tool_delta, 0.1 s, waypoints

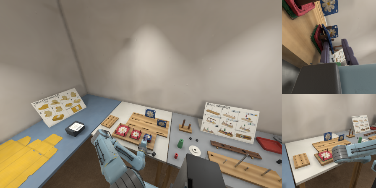R 48 761 519, 34 0 94, 0 -100 0, 30. Base. Camera 817, 0 50 87, 100 0 0

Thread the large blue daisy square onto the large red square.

R498500483500500501500 B501500500
